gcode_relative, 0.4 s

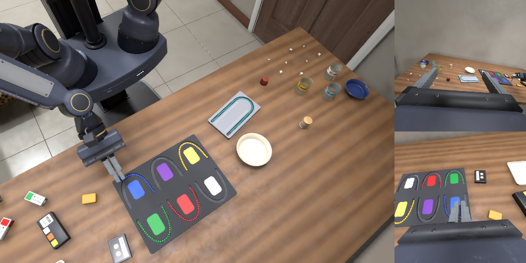R 511 -230 87, 73 -10 -68, -13 -99 0, 4. L 206 404 278, 98 -18 -7, -17 -98 11, 110. Camera 777 -225 775, -30 33 -89, 65 75 6

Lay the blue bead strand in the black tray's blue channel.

T1 G91 G1 X30.5 Y-18.4 Z-34.1 A0.4 B2.2 C6.7 S0.4
T2 G91 G1 X0.3 Y-0.4 Z0.1
